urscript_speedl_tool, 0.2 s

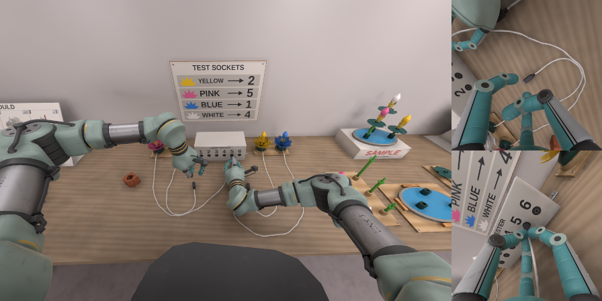R 32 534 516, -7 13 99, 1 99 -13, 3, tips 0 -6 146, 10 5 147, -10 6 147. L -125 489 388, 18 98 5, 4 4 -100, 36, tips 0 -29 102, 22 -12 147, -21 -12 147. Base. Head 5 42. Camera 1439, 0 67 74, 100 0 0

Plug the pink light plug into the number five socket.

speedl(in_tool([0.000, 0.000, 0.000, 0.00, 0.00, 0.00]), a=5) # right
rq_move(240) # right
set_thumb([0.000, -0.032, 0.000]) # right
set_index([0.021, 0.015, -0.002]) # right
set_middle([-0.021, 0.013, 0.001]) # right
speedl(in_tool([0.000, 0.000, 0.000, 0.00, 0.00, 0.00]), a=5) # left
rq_move(191) # left
set_thumb([0.000, 0.000, 0.000]) # left
set_index([0.000, 0.000, 0.000]) # left
set_middle([0.000, 0.000, 0.000]) # left
set_base([0.000, 0.000, 0.00])
set_head([0.00, 0.00])
